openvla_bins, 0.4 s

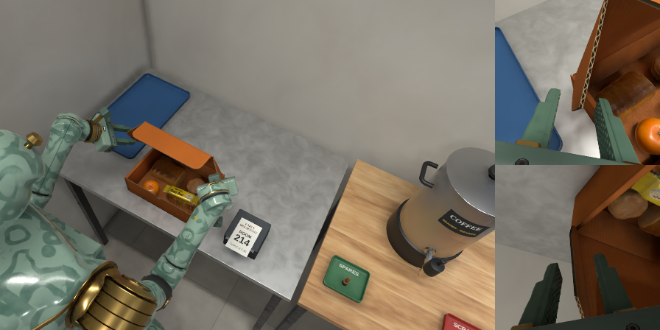R -88 57 1118, -3 -14 99, -97 24 0, 34. L -392 -97 1191, 59 3 81, 33 90 -28, 36. Base. Camera 1144, 11 -57 -81

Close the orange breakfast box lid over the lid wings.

127 125 148 128 128 127 68 139 128 144 128 129 130 71 128 128 128
